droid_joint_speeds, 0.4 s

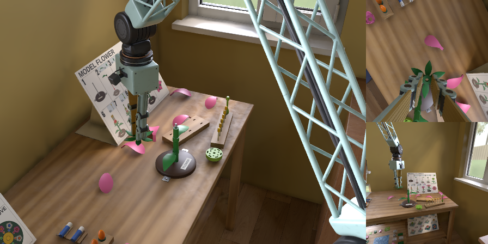R joints 27 33 104 1 43 -81, 699 -340 184, 2 1 -100, 80 -60 1, 22. Torso joints 31. Base. Camera 181 591 943, 31 -77 -57, -93 -38 1

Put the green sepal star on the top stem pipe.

[0.30, -0.13, 0.04, -0.01, 0.09, -0.56, 0.93, 0.000, 0.000, 0.000, 0.000]
